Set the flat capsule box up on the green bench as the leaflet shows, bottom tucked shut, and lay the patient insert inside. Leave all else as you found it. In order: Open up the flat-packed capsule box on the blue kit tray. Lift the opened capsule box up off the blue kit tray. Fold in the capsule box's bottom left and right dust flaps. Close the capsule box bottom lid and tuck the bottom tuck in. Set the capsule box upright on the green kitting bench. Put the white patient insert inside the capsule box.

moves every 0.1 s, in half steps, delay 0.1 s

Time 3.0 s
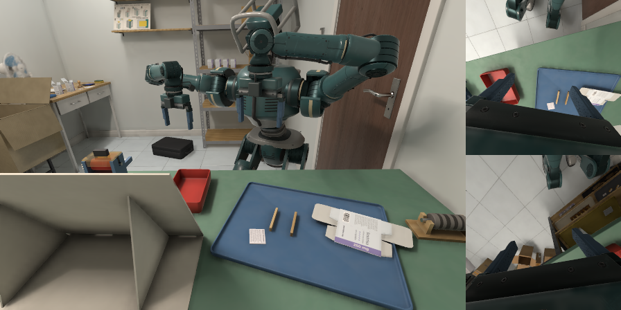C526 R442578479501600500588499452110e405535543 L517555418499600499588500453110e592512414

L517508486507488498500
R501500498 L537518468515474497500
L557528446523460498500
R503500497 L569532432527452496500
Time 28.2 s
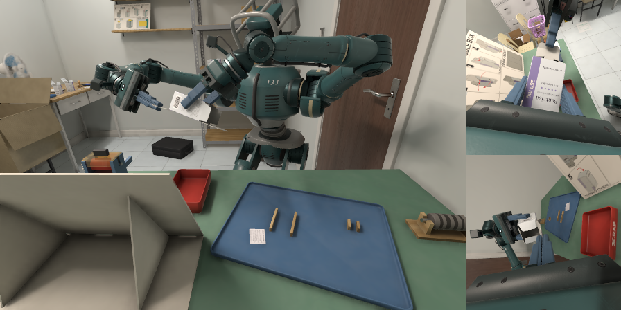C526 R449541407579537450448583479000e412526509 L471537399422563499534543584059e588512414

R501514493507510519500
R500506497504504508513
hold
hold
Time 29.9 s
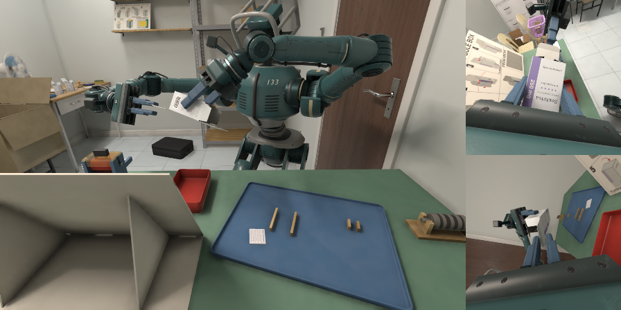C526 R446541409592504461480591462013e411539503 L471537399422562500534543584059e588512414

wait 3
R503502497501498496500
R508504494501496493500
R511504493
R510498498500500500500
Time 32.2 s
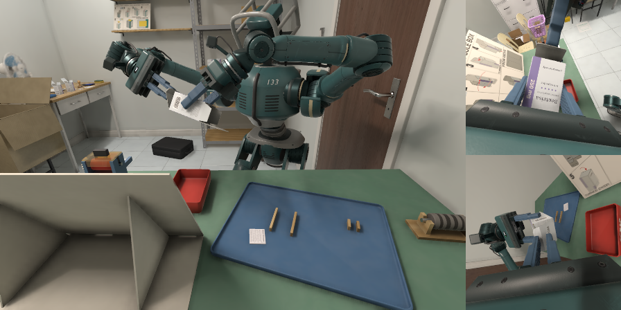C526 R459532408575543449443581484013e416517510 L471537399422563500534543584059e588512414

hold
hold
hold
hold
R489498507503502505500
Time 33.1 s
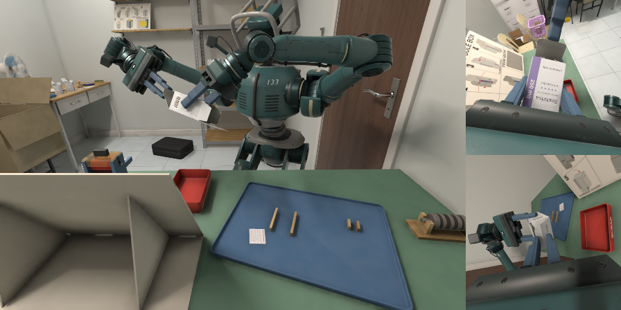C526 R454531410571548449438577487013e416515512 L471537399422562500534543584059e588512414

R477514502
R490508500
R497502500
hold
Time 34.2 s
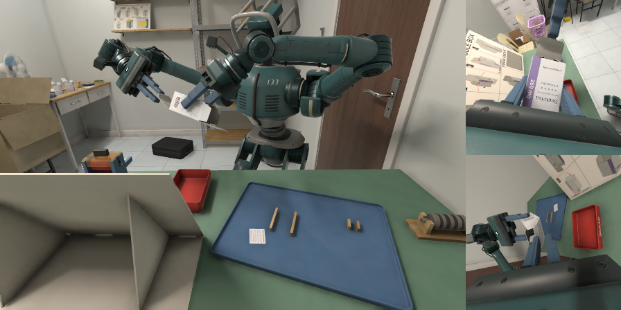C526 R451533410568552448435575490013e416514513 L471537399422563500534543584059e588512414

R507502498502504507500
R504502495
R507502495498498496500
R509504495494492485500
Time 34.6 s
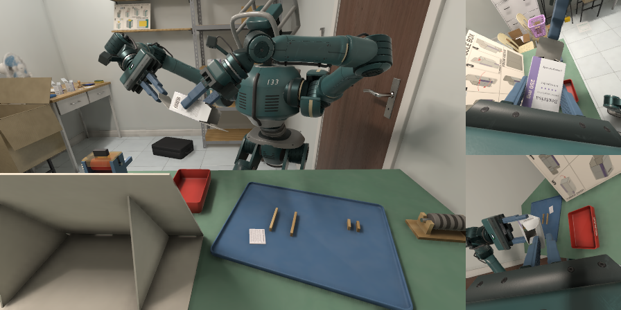C526 R452533410564555447431572493013e416513513 L471537399422563499533543584059e588512414

R511504493490488474500
R516498493490488474500
R525492492491490480500e496520486
R529490493497496495500
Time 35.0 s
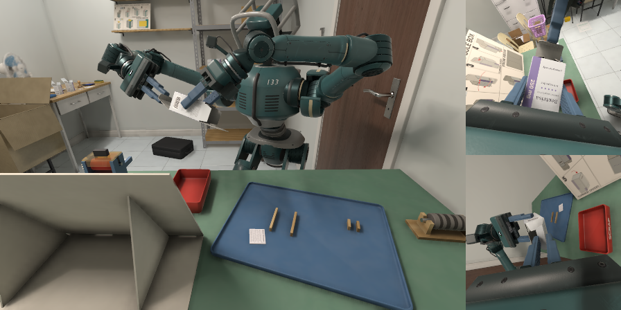C526 R455533408576541449444581483013e414520511 L471537399422563499534543584059e588512414

R526494493502502504500
R517496496503504505500
R507500498
hold
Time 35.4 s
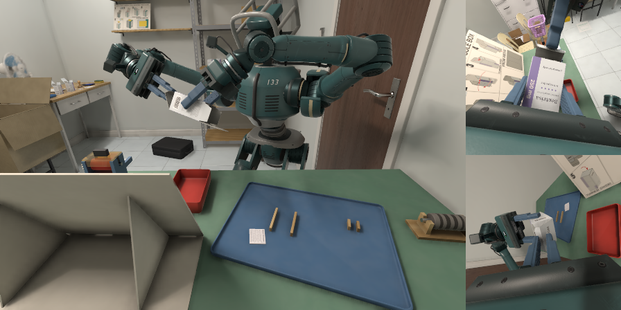C526 R459532407575542449444581484013e415517510 L472537399422563499534543584059e588512414

hold
hold
hold
hold
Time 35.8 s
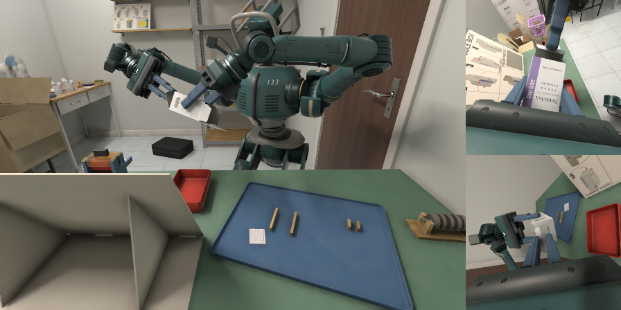C526 R459532407575542449444581484013e415517510 L471537399422563499534543584059e587512414

hold
hold
hold
hold
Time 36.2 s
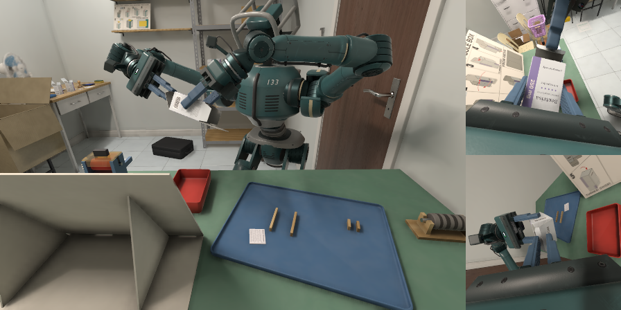C526 R459532407575542449444581484013e415517510 L471537399422563499534543584059e587512414

R511502496504504514500
R518502494509506523500
R522500492508506522500
R515500494505506512500
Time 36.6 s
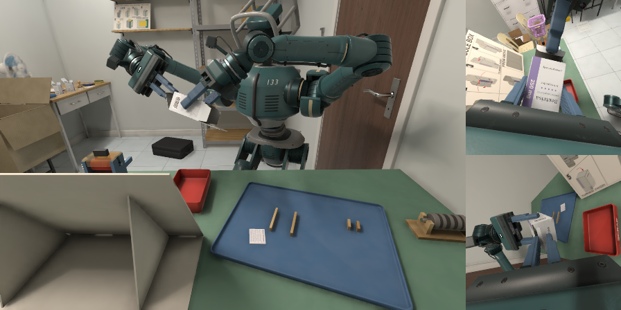C526 R462532407569551449436576488013e419512509 L472537399422563500534543584059e588512414

R509502495
R508502496
R505502497498498499500
R504500498497496495500
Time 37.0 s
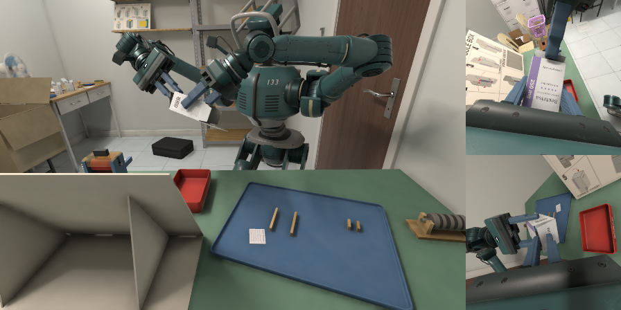C526 R464533406566554448433574491014e420510508 L472537399422563499534543584059e588512414

R504496501496496492500
R504494501496496492500
R507492501498496493500
R506494499497498495500
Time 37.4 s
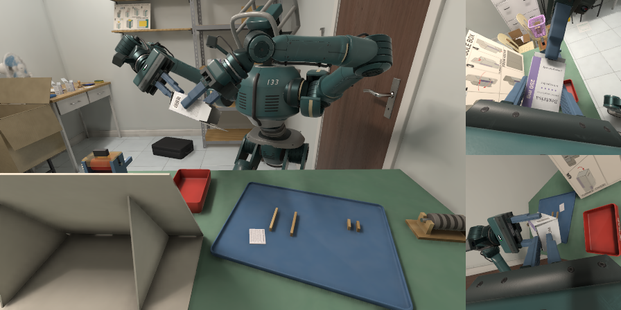C526 R465532406570550449437576487013e419513508 L471537399422562500534543584059e588512414

R508496499
R510498498
R511500496
R509502495
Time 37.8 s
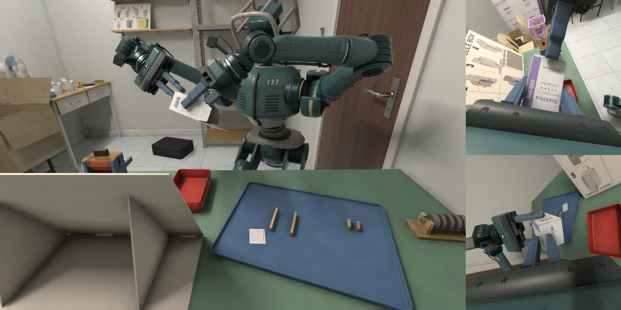C526 R466531406571548449438577486013e419513508 L472537399422562500534543584059e588512414

hold
R503502500
R493498505
R484496510
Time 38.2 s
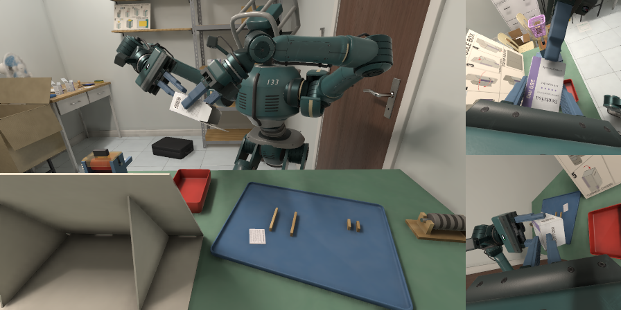C526 R466531405571548449438577486013e419513508 L472537399422563499534543584059e588512414

R466492516
R457490521
R455490520
R465494518
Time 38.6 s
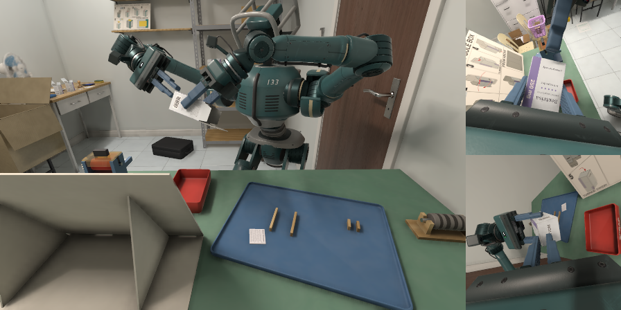C526 R459529409571547449438578486013e416514512 L471537399422562500534543584059e588512414

R478498511
hold
hold
hold
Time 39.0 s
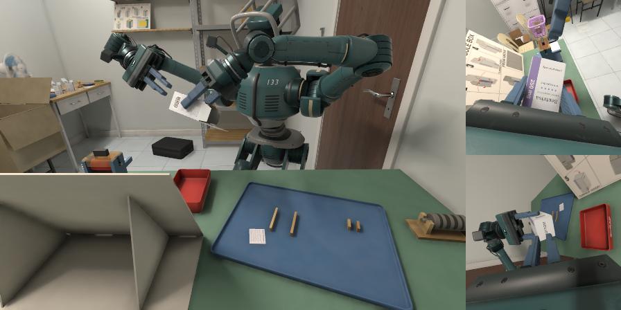C526 R456529411571548449438577486013e416515513 L471537399422562500534543584059e588512414

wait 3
B500499503
B500498511
B501496523
B501493535
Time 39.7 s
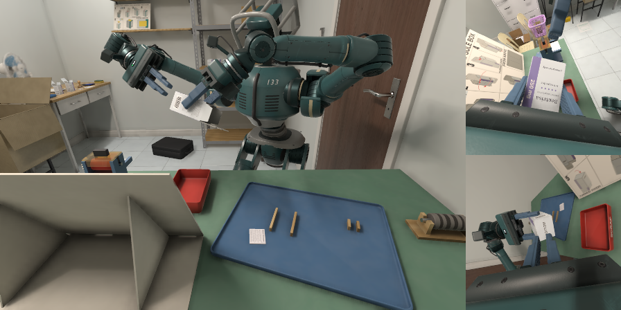C526 R457529409572548450439577485013e415515510 L473537398422563498532543585059e590512416

B501491546
B502489556
B502487565
B503486572
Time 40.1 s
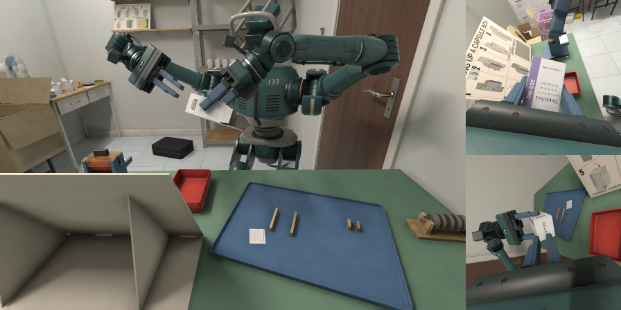C526 R470529400579548461441577476013e414515492 L487537392423562487520543588059e601512426

B503485576
B503485579
B503484581
B503484580
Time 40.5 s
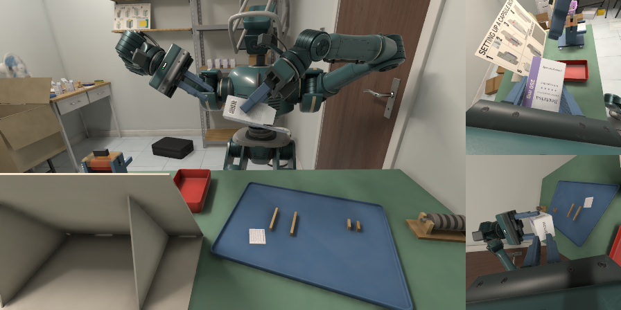C526 R492529390585548479448577464013e417515466 L511537385428562470500543590059e615512445

B503485577
B502486572
B502488566
B502489557
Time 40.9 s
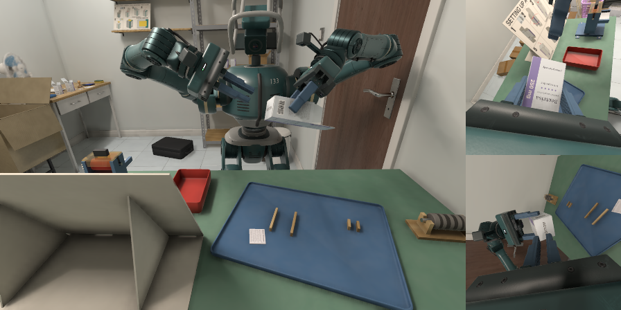C526 R515529385588548499457577453013e425515444 L535537384436562455480543588059e623512465

B502491547
R498500499 B501493536
B500495525
B500498513
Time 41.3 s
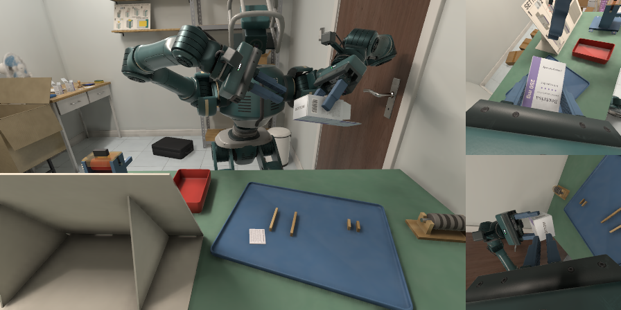C526 R529529384587548510464577448013e432515433 L549537386442562447469543585059e625512476

hold
hold
hold
hold
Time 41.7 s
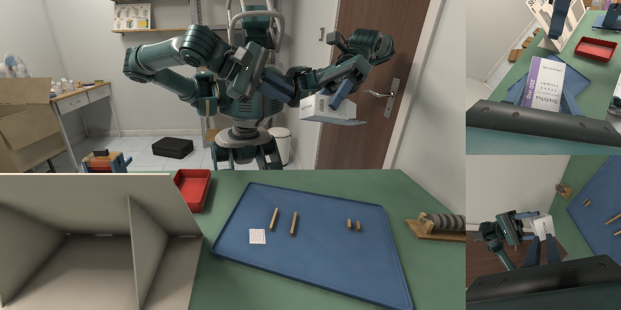C526 R531529384587548511464577448013e432515432 L550537387443562447468543584059e626512476

hold
R495516491501504508503 L506514508503500487500
R490534481502510517510 L513530516506502471500
R485552472505516525500 L520546527509502455500
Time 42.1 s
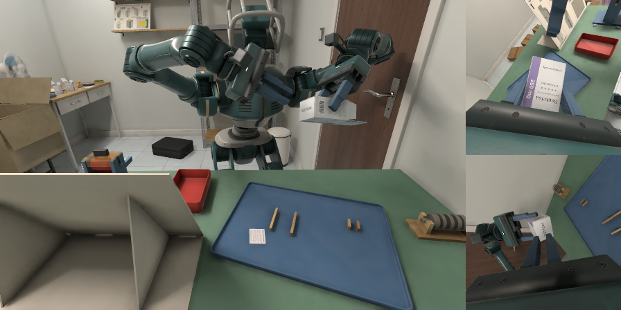C526 R530532382585552508458576450022e433514432 L552540388449569448472544585059e624510477

R482564465506520531507 L526556532512502445500
R478570461506520536500 L529560534513502441500
R476572460505522538506 L530560536514502439500
R476572460506522536500 L532560537514502439500e444458495
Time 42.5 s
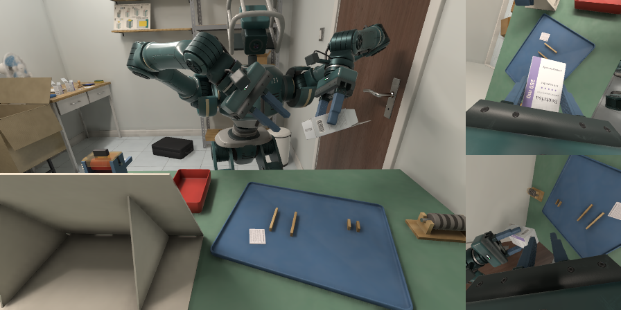C526 R526546375570571500435565460035e438511431 L557552395480587455491544589059e617502477

R476572460505522535507e537500487 L532558537514504439500e438460493
R475572461506522536500e537512481 L530556536514504439500
R475572461505522538506e539520478 L532554534513502441500
R475570461505522538500e542524475 L530554536511502439500
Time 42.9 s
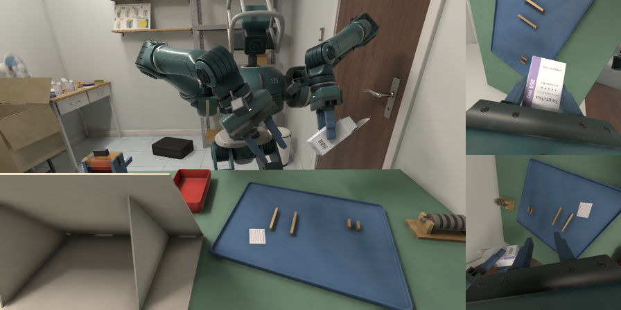C526 R521562366549587494415546475048e446513428 L564564402520591464511534593059e603495474

R474570463506522536504e549524476 L530552536511502439500
R474570463506522536500e554528475 L530550536513502441500
R474570463505522538500e562534476 L530548536513502441500
R477568462505522538500e566544477 L530548536514504439500e432530457
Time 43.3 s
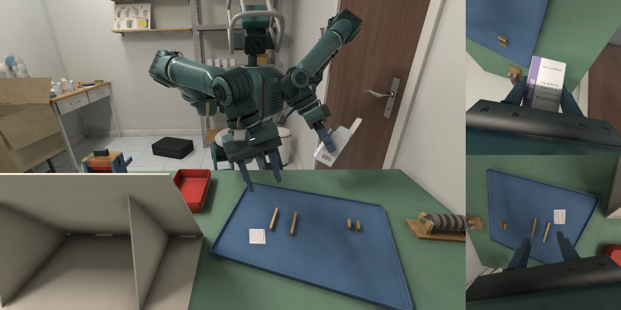C526 R515576359523597493403522491052e457519422 L570575410556577471524518595059e586494469

R475566464505520535500e572550479 L526546535513504441500e448548449
R480554471503516528500e560548484 L520538527510502454500e467550455
R485536480502512520500e545540490 L513524519506500468500e481542466
R492516491501506511500e524522494 L507512511503500484500e495524481
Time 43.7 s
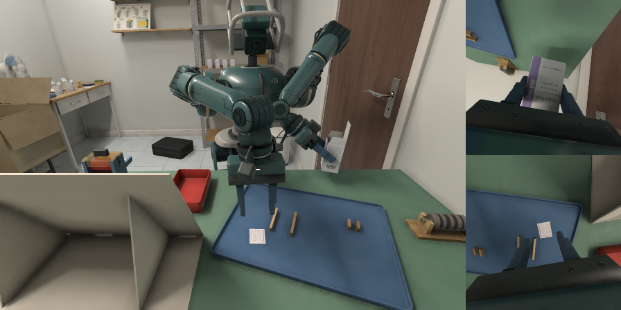C526 R511588352502600494400502503052e470529419 L575583415579556475529502596059e579503460

hold
R500500500
L500500500500500500500
hold
hold
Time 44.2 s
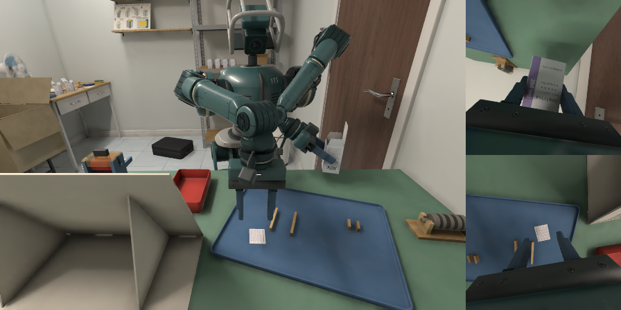C526 R510588352500600495400500503052e471530419 L575584416581554475529501596059e578504459

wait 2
R502512501 L500508500500500500507
R504528501500502500497 L500516500
R504544501 L498526499
R506550499 L498530499e503526484
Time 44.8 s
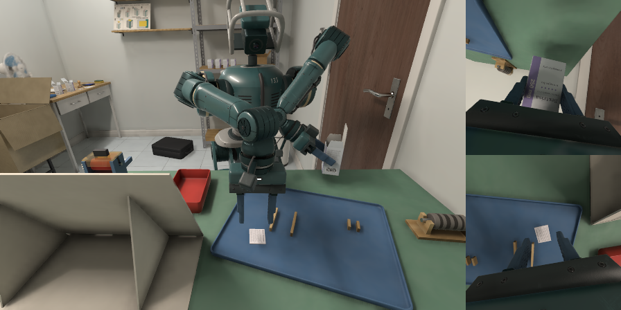C526 R511593352500600495400500504049e471532418 L575587416581554475529501596059e578506458

R506552499500500500497 L499532502e506528484
R506548499 L502530501e503524487
R503534500 L500524500e503520487
R501522498 L500518500e507520488
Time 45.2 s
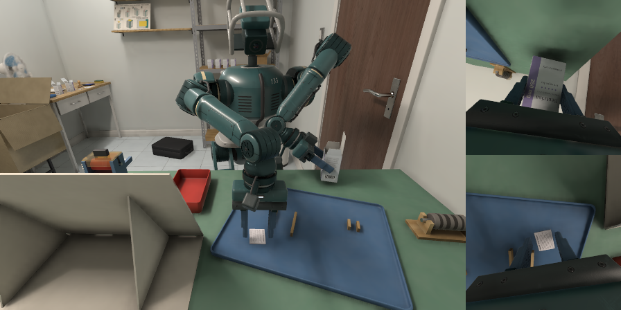C526 R512603352500600495400500504046e471536417 L575593416581554475529501596059e579511455

R501514498 L500514500e513520490
R500510500 L500510500e512518492
R500506500
hold
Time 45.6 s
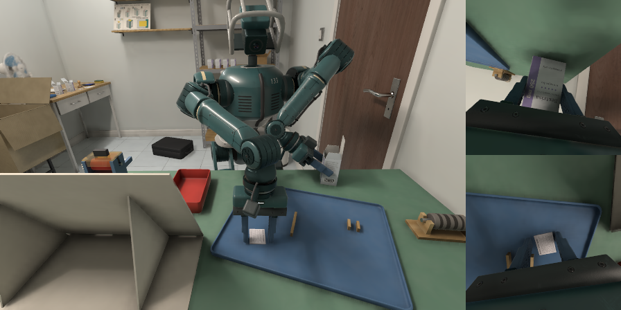C526 R512605352500600495400500504046e472537417 L575595416581554475529501596059e581514453

hold
R500498500500500500497 L500500500502502501519
hold
L500500500500500500500
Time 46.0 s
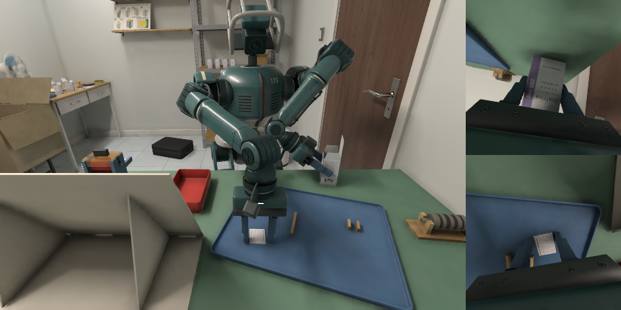C526 R512605352500600495400500504043e472538417 L575595416580554475530501596070e581514453

R500500500500500500497
hold
R500500500500500500497
hold
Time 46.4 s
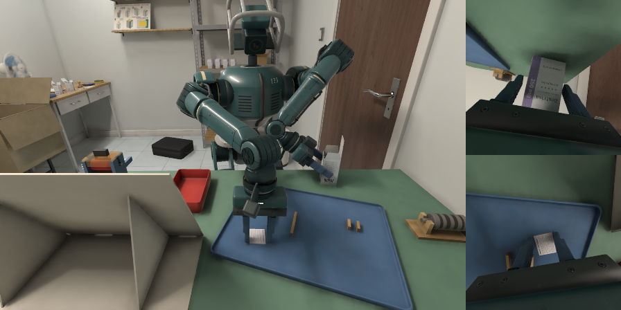C526 R512605352500600495400500504037e472537417 L575595416580554475529501596078e581514453

R500502500500500500497
hold
R500502500500500500497
hold
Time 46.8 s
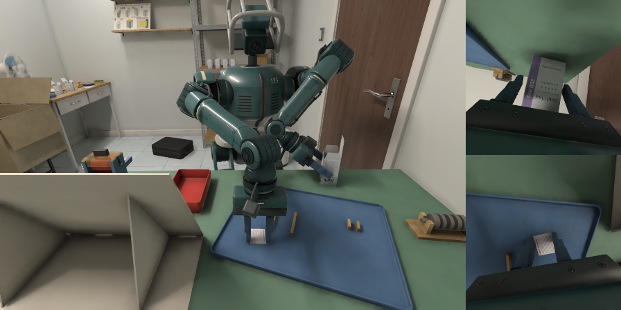C526 R512605352500600495400500504031e472537417 L575595416580554475529501596078e581514453

hold
R499502502500500500515
hold
R500502500
hold
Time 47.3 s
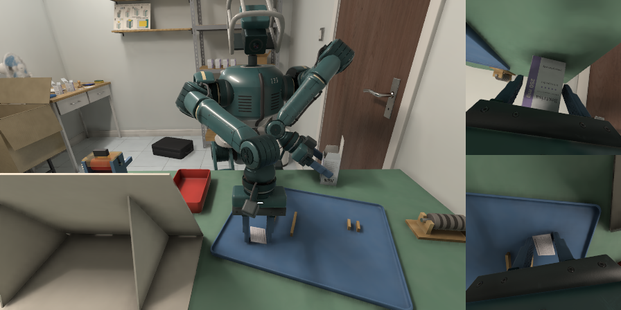C526 R512605352500600495400500504046e471537417 L575595416580554475529501596078e581514453

hold
R500504500
hold
R500504500
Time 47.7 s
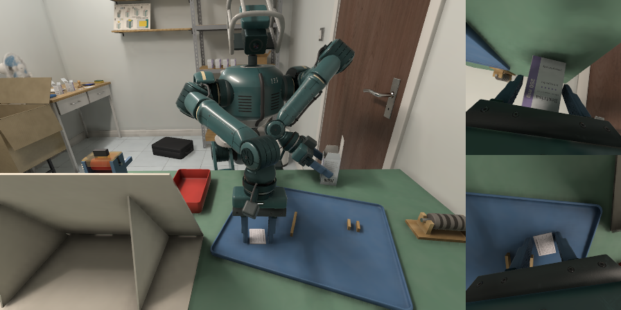C526 R512605352500600495400500504046e471538417 L575595416580554475529501596078e581514453

R500502500500500500497
hold
R500504500500500500497
R500504500500500500497
hold
